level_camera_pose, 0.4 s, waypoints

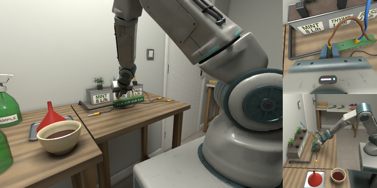R -137 191 739, -34 69 64, 88 0 47, 13. Base. Camera 1117, 0 24 97, 100 0 0
R466548435466569564588500547013 B500500500

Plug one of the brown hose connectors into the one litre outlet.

R466556434467571563588499547000 B501500500
